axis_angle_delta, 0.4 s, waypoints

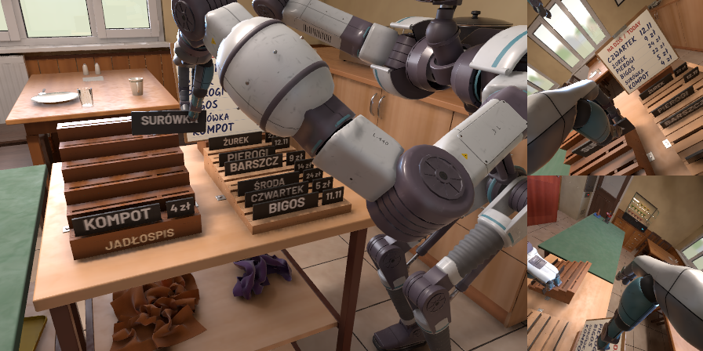R 723 -221 511, 0 0 -100, 100 0 0, 119, tips 21 -14 152, 30 130 154, 6 130 155. L 788 1 228, 11 -12 -99, -10 99 -14, 0, tips 22 -47 153, 33 -67 154, 10 -66 154. Base. Camera 889 829 454, -28 -86 -42, -95 30 1

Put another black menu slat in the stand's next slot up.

right thumb: 0.0 0.0 0.0
left position: 9.3 6.9 -1.3; rotation: 0.26 -0.97 0.01 2.4; thumb: 0.3 -2.2 -0.8; index: -0.2 1.0 -0.4; middle: -0.2 1.1 -0.6
